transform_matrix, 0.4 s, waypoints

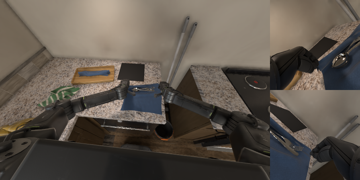R 569 -146 969, 34 3 -94, 94 5 34, 0, tips 12 44 101, 19 43 106, 3 44 106, -11 42 102, -23 44 91. L 565 108 968, 35 0 -94, -94 0 -35, 0, tips 16 -43 100, 18 -51 107, 4 -39 101, -10 -41 102, -23 -42 92. Base. Head 6 54. Camera 126 7 1542, 58 6 -81, 10 -100 0
right matrix: -0.058 0.939 0.339 0.569 0.998 0.053 0.026 -0.146 0.006 0.340 -0.940 0.969; gripper: 0.000; thumb: 0.012 0.044 0.101; index: 0.019 0.043 0.106; middle: 0.003 0.044 0.106; ring: -0.011 0.042 0.102; little: -0.023 0.044 0.091
left matrix: -0.002 -0.938 0.347 0.565 -1.000 0.001 -0.002 0.108 0.001 -0.347 -0.938 0.968; gripper: 0.000; thumb: 0.016 -0.043 0.100; index: 0.018 -0.051 0.107; middle: 0.004 -0.039 0.101; ring: -0.010 -0.041 0.102; little: -0.023 -0.042 0.092
base: 0.000 0.000 0.000
head: 0.100 0.948

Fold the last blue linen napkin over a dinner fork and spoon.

right matrix: -0.290 0.927 0.236 0.587 0.957 0.281 0.074 -0.146 0.002 0.247 -0.969 0.968; gripper: 0.008; thumb: 0.010 0.026 0.103; index: 0.021 0.049 0.107; middle: 0.003 0.052 0.105; ring: -0.011 0.052 0.102; little: -0.023 0.054 0.091
left matrix: -0.002 -0.938 0.347 0.566 -1.000 0.001 -0.002 0.108 0.001 -0.347 -0.938 0.968; thumb: 0.018 -0.065 0.085; index: 0.016 -0.026 0.095; middle: 0.004 -0.038 0.101
